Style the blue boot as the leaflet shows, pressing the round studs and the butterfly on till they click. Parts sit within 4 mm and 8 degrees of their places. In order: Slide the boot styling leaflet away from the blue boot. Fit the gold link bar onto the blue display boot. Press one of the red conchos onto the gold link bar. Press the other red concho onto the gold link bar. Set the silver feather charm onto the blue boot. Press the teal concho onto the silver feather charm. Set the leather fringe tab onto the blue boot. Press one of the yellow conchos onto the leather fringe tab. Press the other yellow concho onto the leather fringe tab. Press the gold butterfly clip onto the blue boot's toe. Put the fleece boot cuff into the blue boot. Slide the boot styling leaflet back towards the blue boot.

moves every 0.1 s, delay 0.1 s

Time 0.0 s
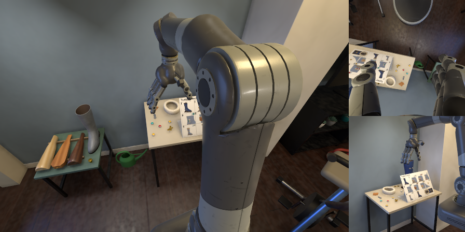C543 R499604388500600500407500463152t500408676i530590678m500590678r470590678e525527293 E478542

hold
R500498500
R500492500e500492500
R500484500e500483500
R500478500e500479500
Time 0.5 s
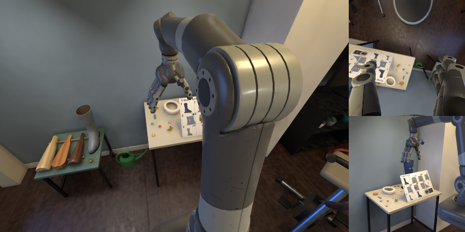C543 R499603388500600500407500463152t500408676i530590678m500590678r470590678e525528293 E478543

R500474500e500480500
R500477500e500480500
R500480500e500480500
R500480500e500480500
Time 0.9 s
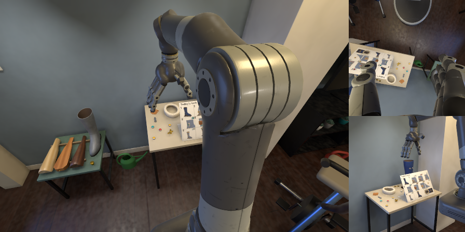C543 R499602388500600500407500463152t500408676i530590678m500590678r470590678e525528293 E478542

R500480500e500480500
R500481500e500480500
R500483500e500480500
R500487500e500481500
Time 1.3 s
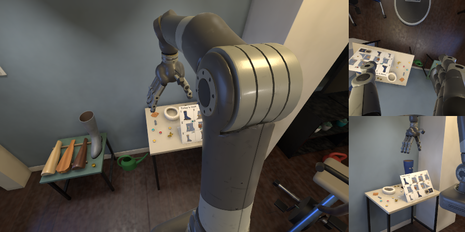C543 R499603388500600500407500463152t500408676i530590678m500590678r470590678e525527293 E478542

Re500489500
hold
R500500500
hold
